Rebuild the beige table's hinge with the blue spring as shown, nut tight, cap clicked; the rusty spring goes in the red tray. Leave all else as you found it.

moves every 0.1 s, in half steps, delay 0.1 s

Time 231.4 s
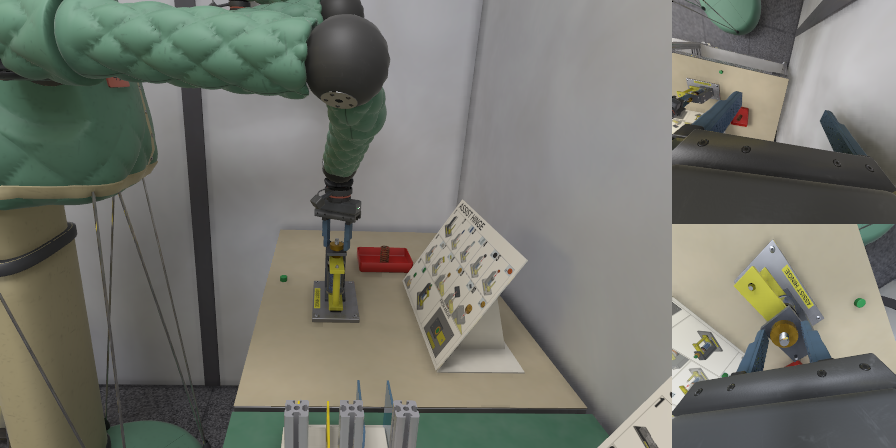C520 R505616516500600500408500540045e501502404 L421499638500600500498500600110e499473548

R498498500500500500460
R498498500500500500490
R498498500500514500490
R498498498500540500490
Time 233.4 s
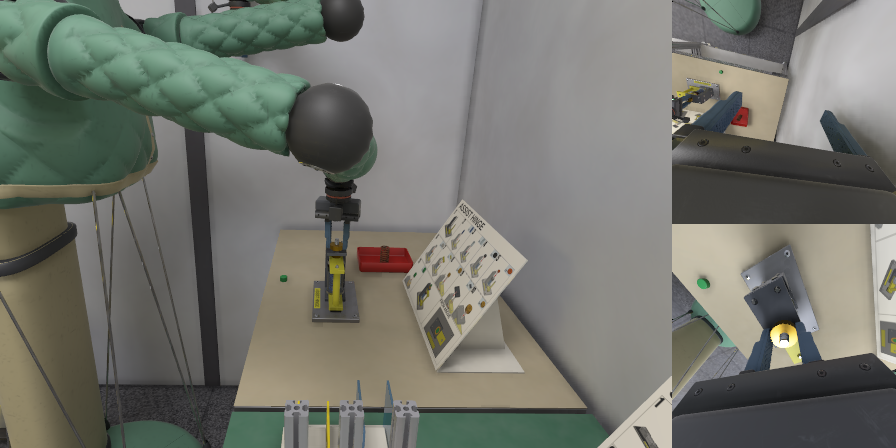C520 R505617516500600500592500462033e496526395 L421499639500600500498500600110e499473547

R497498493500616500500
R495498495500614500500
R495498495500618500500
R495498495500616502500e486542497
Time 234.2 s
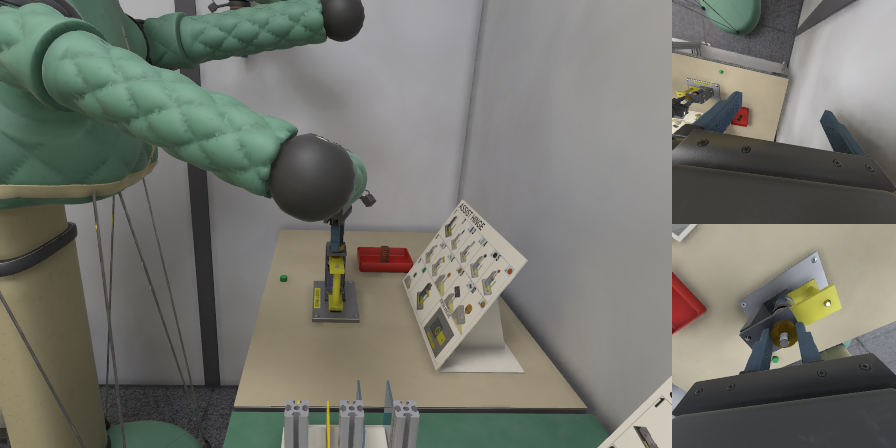C520 R505617516501600500455500411033e490542392 L421499638500600500498500600110e499473548

R495496497500606500500
R497496497502588500500
R497496497502560500500
R497496497502530500500
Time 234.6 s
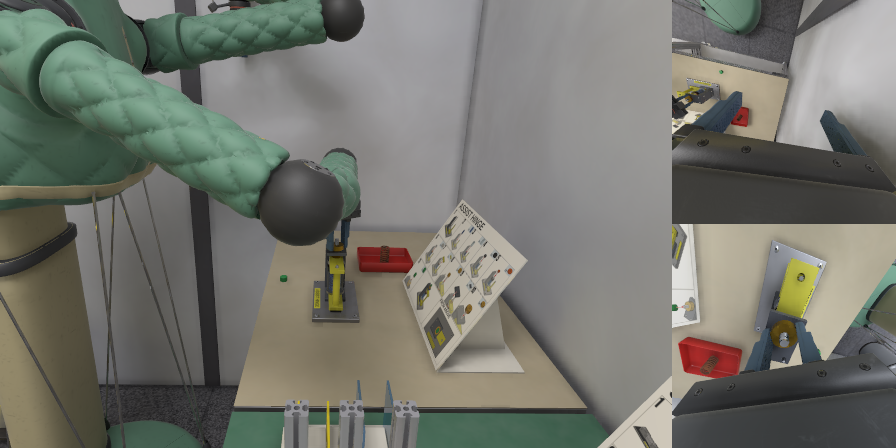C520 R505617516500600500411500454033e487549392 L421499639500600500498500600110e499473548

hold
hold
R496496499500500500514
hold
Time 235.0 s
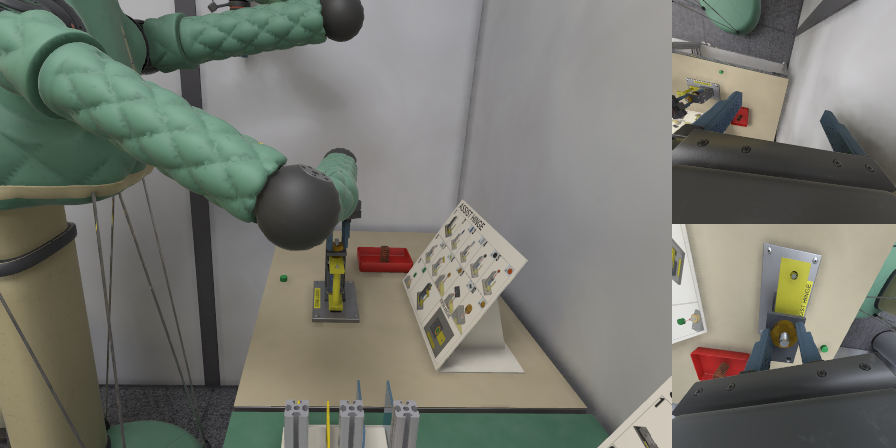C520 R505617516500600499409500458033e487550392 L421499638500600500498500600110e499473548

hold
hold
R498498498502494500500
R498498498502472500500e505486503
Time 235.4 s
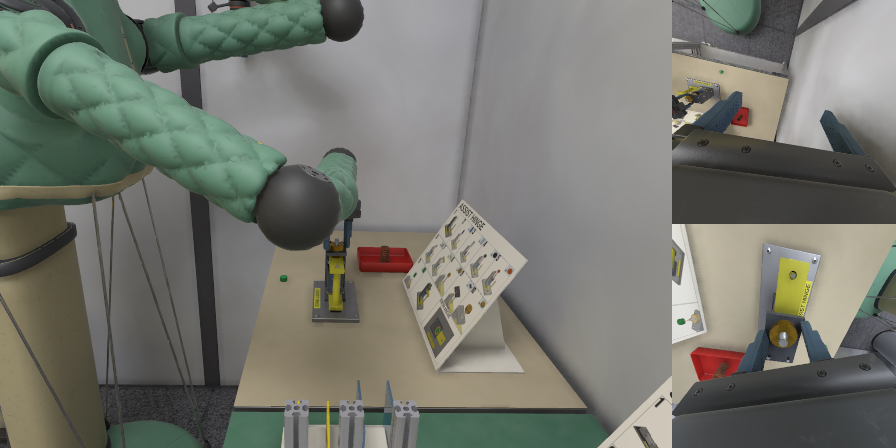C520 R505617516500600500410500457047e487550392 L421499638500600500498500600110e499473548

R498498498500444500500
R498496500500414500500
R496498499500394500500
R498496498500388500500e521456509
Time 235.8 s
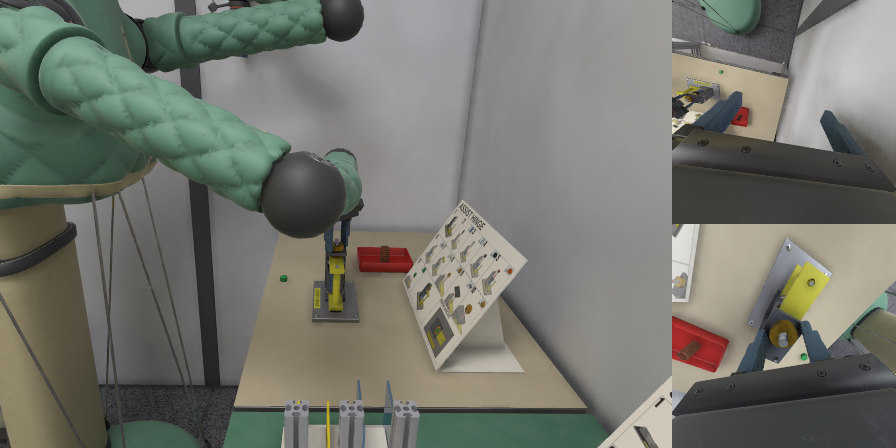C520 R505617516500600500445500417047e489543392 L421499639500600500498500600110e499473548

R498498498500382500500
R498496498500382500500
R496496499500384500500
R496496499500386500500e514462511
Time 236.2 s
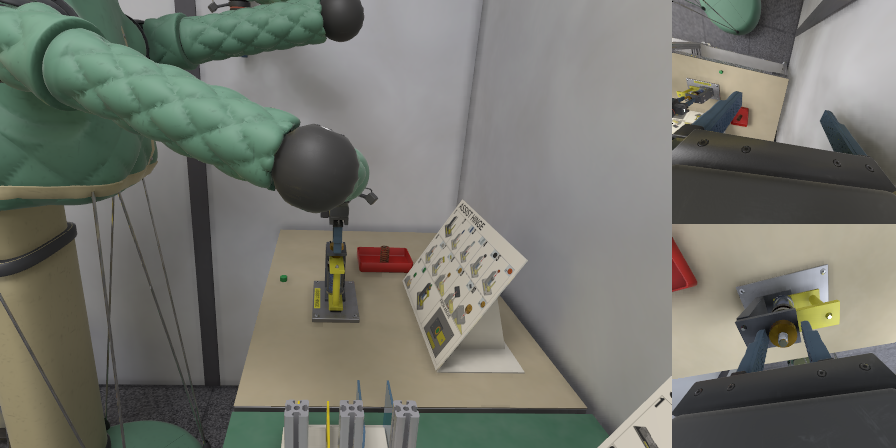C520 R505617516500600500524500403047e493534394 L421499639500600500498500600110e499473548

R496498499500384500500
R498496498500384500500
R498498498500384500500
R498496498500386500500e512466513
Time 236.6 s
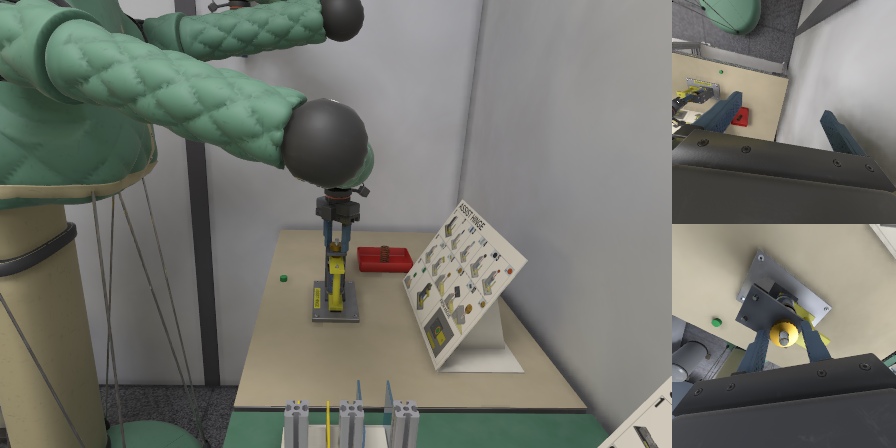C520 R505617516501600500587499451047e496526396 L421499639500600500498500600110e499473548

R497498497500384502500
R498496498500384500500
R498498498500382500500
R498496500500386500500e509470514
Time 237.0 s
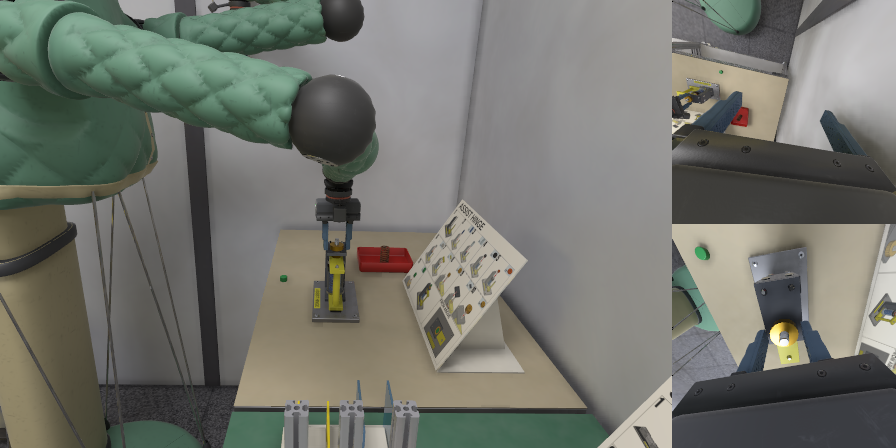C520 R505617516501600500595499532047e498519398 L421499639500600500498500600110e499473548

R498498500500386502500
R498496500500384500500
R497498497500384500500
R498496498500386500500e507474516
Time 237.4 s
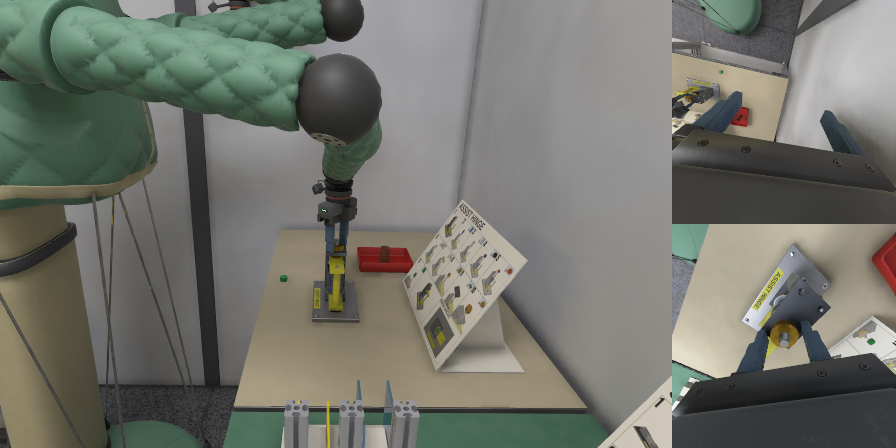C520 R505617516501600500542500591047e499513400 L421499639500600500498500600110e499473548

R498496498500382500500
R498496498500384500500
R497498497500386502500
R497498497500382500500
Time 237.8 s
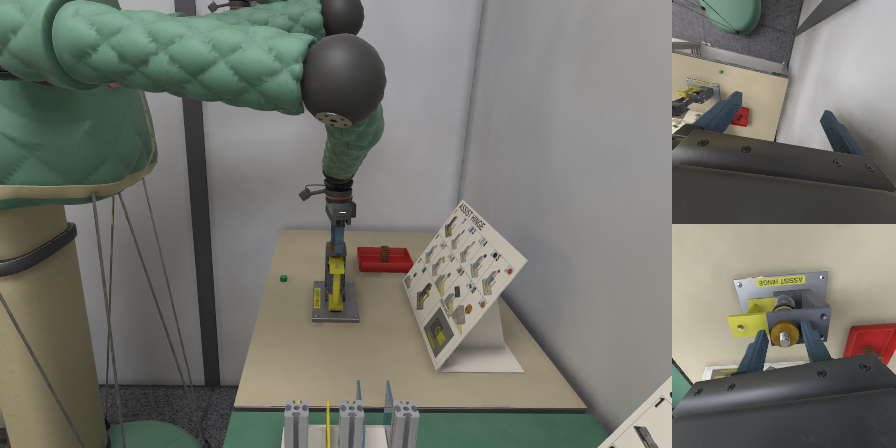C520 R505617516500600500462500592047e500507402 L421499638500600500498500600110e499473548

R498498498500386500500e505480515
R498496500500404500500
R498496500500424500500
R498498498500456500500
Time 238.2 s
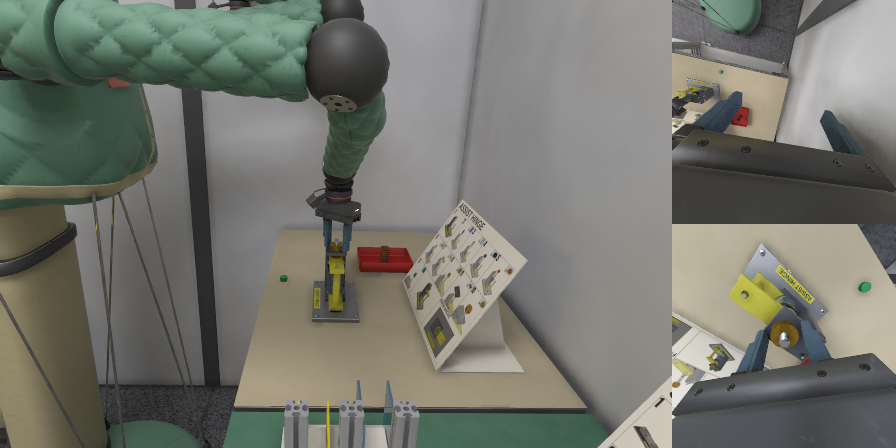C520 R505617516500600500411500546047e501503405 L421499639500600500498500600110e499473548

hold
hold
R496496499
hold
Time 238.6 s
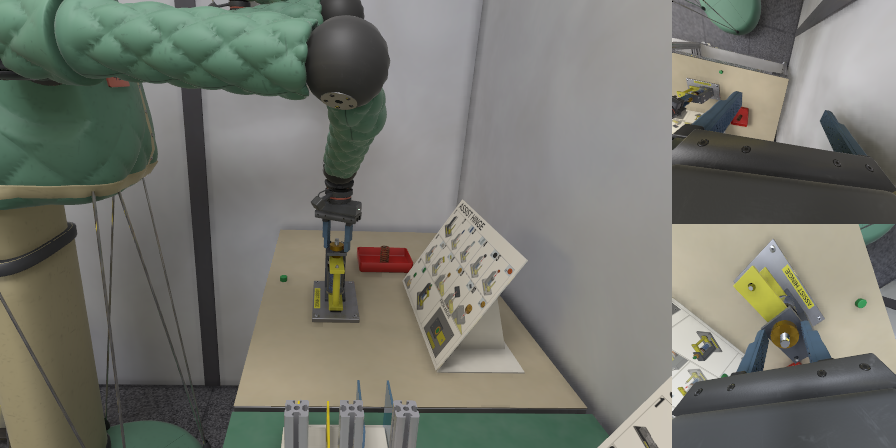C520 R505617516500600500408500540047e501502405 L421499638500600500498500600110e499473548

hold
R498498498500500500460
R498498498500500500460
R498498498500500500460
R498496498500500498490
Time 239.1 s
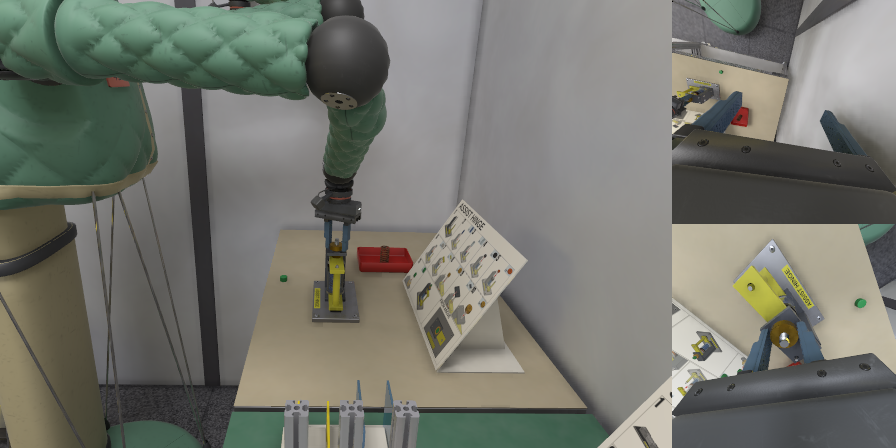C520 R505617516500600500408500540033e501502405 L421499639500600500498500600110e499473548

R498496498500514498490
R498496498500540500490
R498496498500570500500
R498496498500594500500e498524500
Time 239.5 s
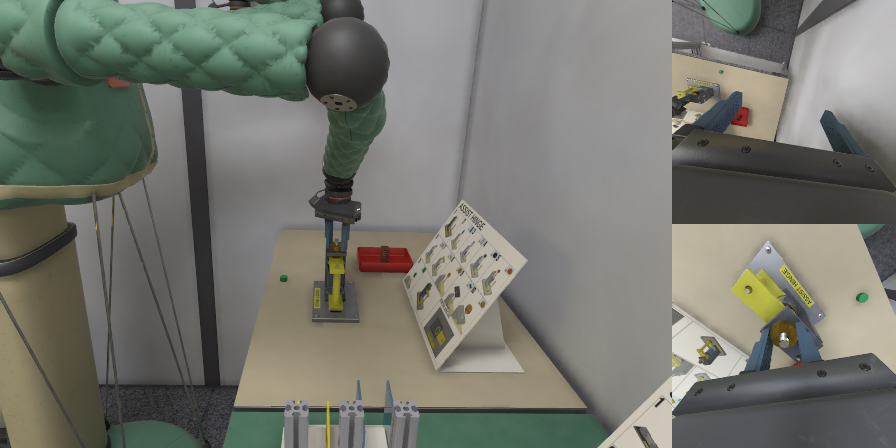C520 R505617516500600500417500556033e501504404 L421499639500600500498500600110e499473548

R498496498500608500500
R498496498500614500500
R498496498500616500500
R498496498500616500500e495530493
